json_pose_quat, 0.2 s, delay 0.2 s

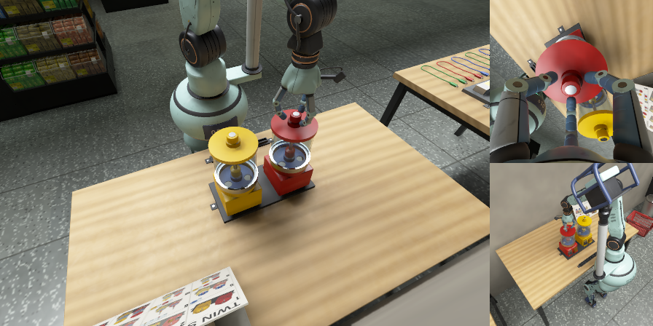R 357 143 301, 0 1 -100, 54 -84 -1, 49, tips 0 -33 146, 28 16 146, -28 16 146. Base. Camera 793 -185 718, -61 24 -76, 39 92 -3
{"arm": {"position": [0.357, 0.143, 0.301], "rotation": [0.005, -0.960, -0.281, -0.003], "gripper": 0.049, "thumb": [0.000, -0.033, 0.146], "index": [0.028, 0.016, 0.146], "middle": [-0.028, 0.016, 0.146]}, "base": [0.000, 0.000, 0.000]}

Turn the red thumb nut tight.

{"arm": {"rotation": [0.002, -0.725, -0.688, -0.003], "thumb": [0.000, -0.032, 0.146], "middle": [-0.029, 0.016, 0.146]}}
